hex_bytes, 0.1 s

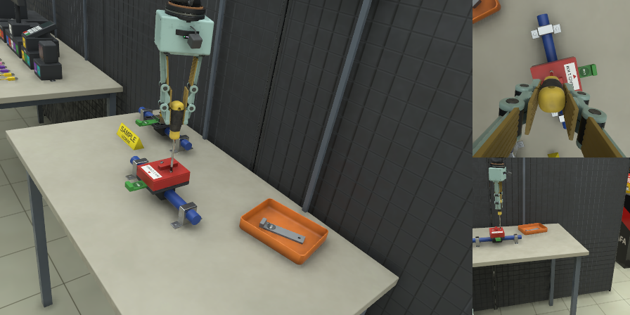R -94 382 909, 0 100 0, -95 0 -33, 32. Base. Camera 651, 7 47 88, 99 -16 0

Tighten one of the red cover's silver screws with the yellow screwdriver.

8087F78007FB802A07DEE800800800
